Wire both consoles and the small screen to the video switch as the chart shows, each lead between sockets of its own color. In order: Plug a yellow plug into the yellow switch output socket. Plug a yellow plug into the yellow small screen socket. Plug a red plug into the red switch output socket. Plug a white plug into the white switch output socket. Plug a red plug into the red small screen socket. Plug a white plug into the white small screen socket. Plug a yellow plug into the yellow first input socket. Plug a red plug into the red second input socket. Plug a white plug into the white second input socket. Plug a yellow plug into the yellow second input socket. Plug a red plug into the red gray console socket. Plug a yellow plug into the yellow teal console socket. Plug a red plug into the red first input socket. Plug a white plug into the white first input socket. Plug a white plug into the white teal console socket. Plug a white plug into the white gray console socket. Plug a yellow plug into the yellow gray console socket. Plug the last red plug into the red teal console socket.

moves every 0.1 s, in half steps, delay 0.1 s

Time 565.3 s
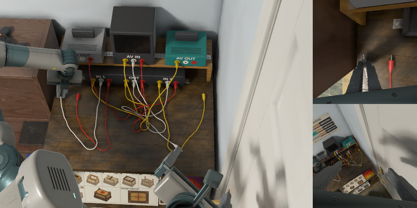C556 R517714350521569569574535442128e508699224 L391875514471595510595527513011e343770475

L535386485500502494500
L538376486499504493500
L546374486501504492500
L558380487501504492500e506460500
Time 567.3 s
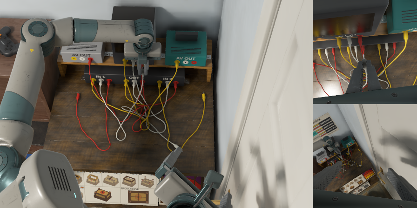C556 R517714349521569569574535442128e508699224 L480841516497599513600503501011e399758485

L638498510504504489500e621514477
L637498508502504487500e624516472
L635500510502506487500
L627508512501506489500
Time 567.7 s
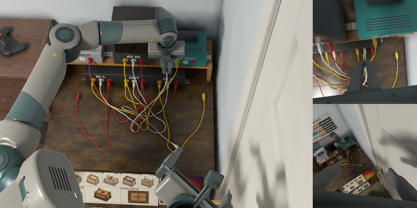C556 R517714349521569569573535442128e508699224 L503841518503599514600497499011e419760482

L594530519502504490500
L556550528503504492500
L524546540
L507528544
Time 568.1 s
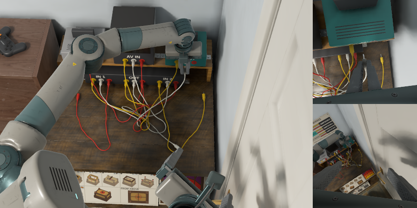C556 R518714349521569569573536442128e508699224 L519846521508599514600493496011e436766476

L499510535
hold
L498498507
L498498504
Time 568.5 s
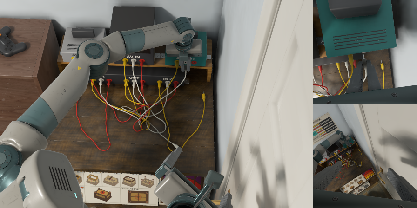C556 R517714349521569569574536442128e508699224 L519849527509599514600492495011e440770474

L495498504
L497498505
L497498505
L498498507
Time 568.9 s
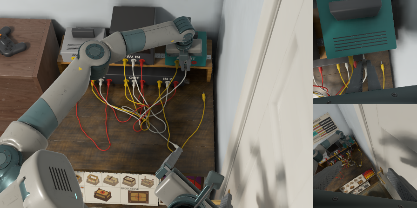C556 R517714349521569569574536442128e508699224 L519849528509599514600492495011e441771473

L498498510
L498498510
hold
L501498507
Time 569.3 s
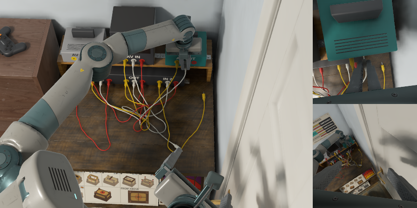C556 R517714349521569569574536442128e508699224 L519849529508599514600492496011e443771472

hold
L500498503
hold
hold
L501498513
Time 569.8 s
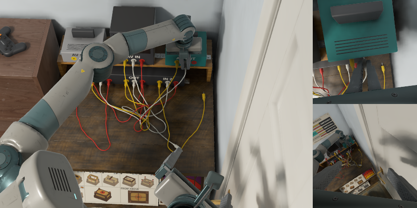C556 R517714349521569569574536442128e508699224 L519849529508599514600492496011e444772472

L501498523
L501498528
L502498527
L501498526
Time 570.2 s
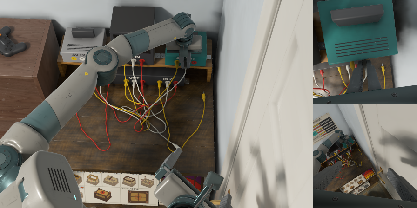C556 R517714349521569569573536442128e508699224 L519849532508599513600492496011e449774469

hold
L501498507
L499498496
L499498493
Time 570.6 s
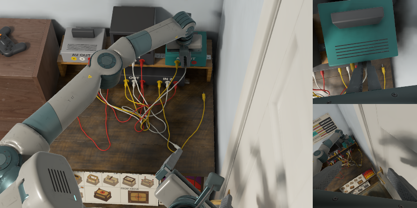C556 R517714349521569570574536442128e508699224 L519849532508599513600493496011e451774468

L499498493
L499498493500500497500
hold
hold
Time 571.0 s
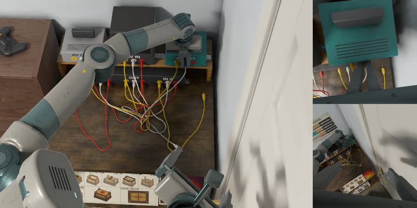C556 R517714350521569569574536442128e508699224 L519849532509599515600492496011e445772471

hold
L499498496499500498510
L500498497499500498509
hold
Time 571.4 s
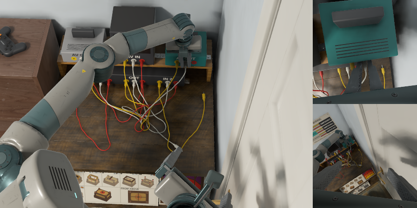C556 R517714349521569569574536442128e508699224 L519849532509599515600491496021e445772472

hold
hold
hold
hold
hold
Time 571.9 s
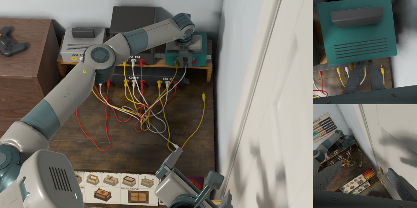C556 R517714349521569569574536442128e508699224 L520849532510599514600491496020e445772471

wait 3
L493498498
hold
hold
L494496500
hold
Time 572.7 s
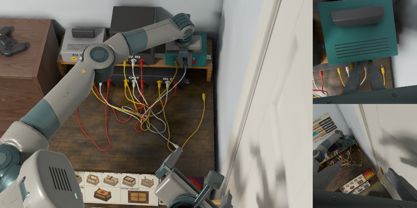C556 R517714349521569569574536442128e508699224 L519849532510599514600491496020e444772472

hold
hold
L495476494
L493456485
L492452457
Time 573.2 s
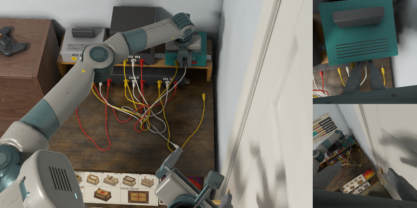C556 R517714349521569569573536442128e508699224 L519848532510599514600491496020e444772472

L491464426
L489478396498490501500
L485486373498474501500
L483490374500452503500
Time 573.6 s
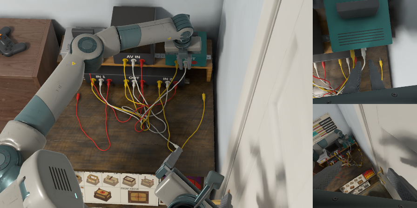C556 R517714349521569569574536442128e508699224 L518842522509598515600491497020e435765476

L482496394500432503500e496464498
L484496424500418503500e515472490
L483498446500412503500
L482498458500410503500
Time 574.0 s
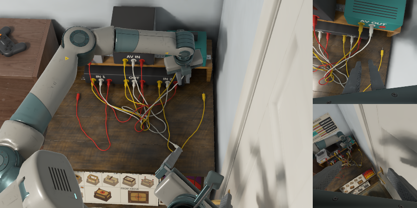C556 R517714349521569569574536442128e508699224 L515841503502598518593492536020e432758477

L483500462500410503500
L484498463500410503500
L484498466501410504500
L484498466501410504500
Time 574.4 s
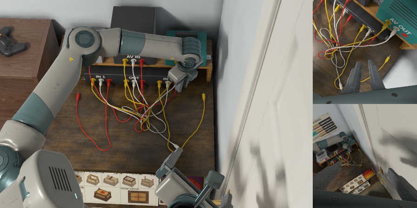C556 R517714349521569569573536442128e508699224 L513841498492598516568493573020e436757475

L482498468500410503500
L482498468500410503500
L482498468497410503500
L483498465497410503500
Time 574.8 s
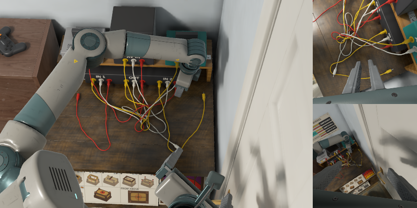C556 R517714349521569569573536442128e508699224 L511841492483598510523494597020e439757474

L483498465497410503500
L484498466497410503500e497498500
L482498468497410503500
L482498468498410501500
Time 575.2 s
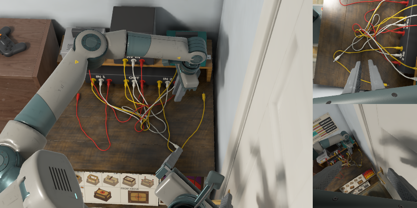C556 R517714349521569569573536442128e508699224 L508841486480598497465496594020e439757474

L482498468498410501500
L484498466497410500500
L482498468496410501500
L485498468496416498500
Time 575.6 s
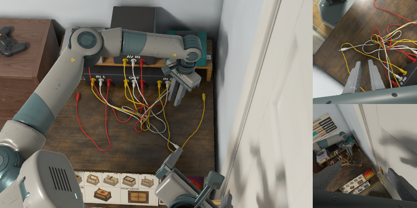C556 R517714349521569569574536442128e508699224 L506841481484598486423496564020e434757476

L485498471497424500500
L487498476497440500500
L490498482497454500500
L494498490497472500500
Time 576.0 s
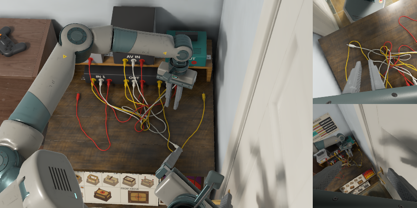C556 R517714349521569569574536442128e508699224 L504841476491597479404497527020e427756479

hold
L497498497
hold
hold
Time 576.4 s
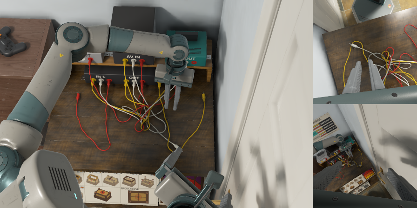C556 R517714349521569569574536442128e508699224 L504841475493597478402497519020e426756479

L495498494500488500500
L494498490499476498500
L491498484499460498500
L489498481499446498500
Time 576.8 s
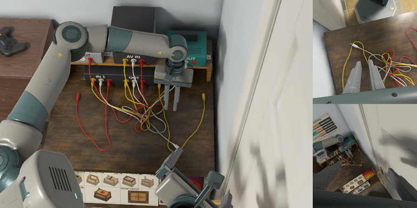C556 R517714349521569569573536442128e508699224 L503841474495597477401498511020e425756480

L486498475499434498500e454482511
L485498471499424498500e445476510
L485502468497420497500e447474509
L487508466497418497500e448478508
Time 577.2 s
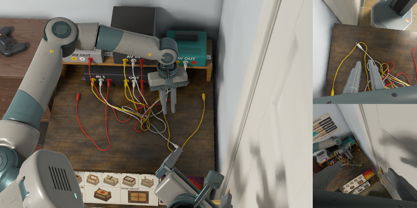C556 R517714349521569569574536442128e508699224 L501841470507597477405499467020e415752482

L490526464499418496500
L496550461499422496500
L505584464497442497500
L517610464499466498500
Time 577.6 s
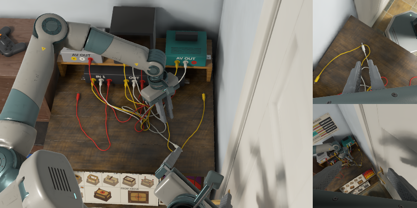C556 R517714349521569569574536442128e508699224 L501847465517597482426501433020e410750483

L531608463
L543586458
L546548458
L538522462
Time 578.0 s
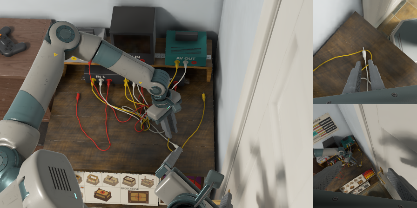C556 R517714350521569569573536442128e508699224 L507864458519597483433500426020e420759481

L523504475
hold
hold
hold
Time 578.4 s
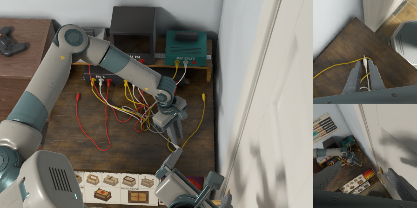C556 R517714349521569569574536442128e508699224 L510865455519597483433500426020e424760480

hold
hold
hold
L499516498499500498497
L497536500
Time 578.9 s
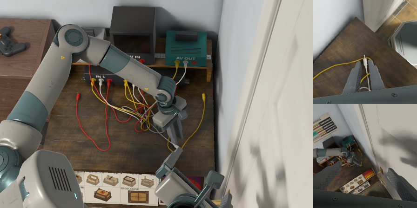C556 R517714349521569569573536442128e508699224 L510865455519597483433500426020e424760480

L497556500
L497564500499500498500
L497560500
L497550500499500498500
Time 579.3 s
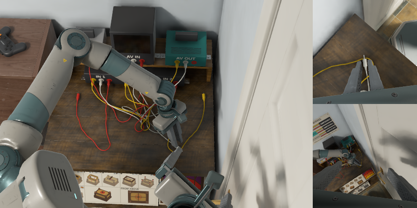C556 R517714349521569569574536442128e508699224 L510872455519596482433500426017e425765480

L499530498
L497514500
hold
hold
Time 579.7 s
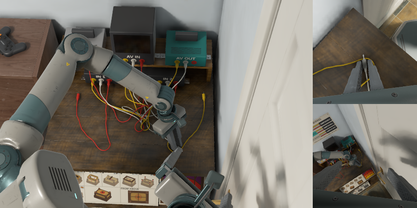C556 R517714349521569569574536442128e508699224 L510879455520596481433500426017e425770480

hold
L499498498500500500483
hold
hold
hold
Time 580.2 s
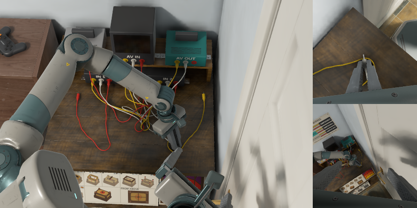C556 R517714349521569569574536442128e508699224 L510879455520596481433500426011e425770480

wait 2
L493476504499502498500
L488454508499508498500e481474506
L483430514500524500500
L479416516500542500500
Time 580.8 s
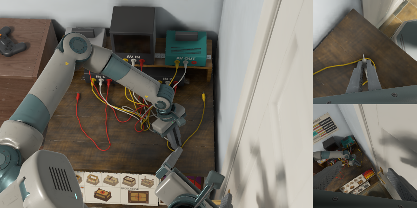C556 R517714349521569569574536442128e508699224 L509875456520596481431500428011e423766481

L479406516500562500500
L479400518500576500500
L479396518500584500500
L476398518500586500500
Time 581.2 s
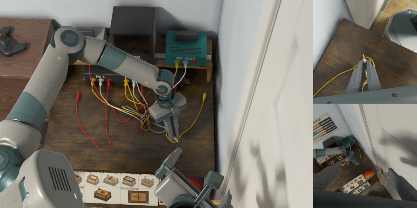C556 R517714349521569569574536442128e508699224 L506860459512596476410500456011e420761482

L470406523500588500500
L461418526498588501500
L448438535498588501500
L437454544500588500500
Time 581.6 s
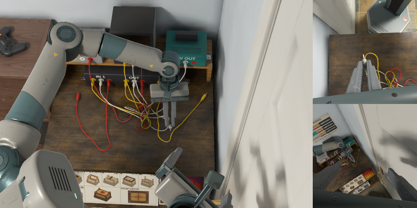C556 R517714349521569569574536442128e508699224 L501845463499596472400500505011e420757481

L425474551500588500500
L417486556500588500500e478494506
L411496559500588500500
L409498557501590502500
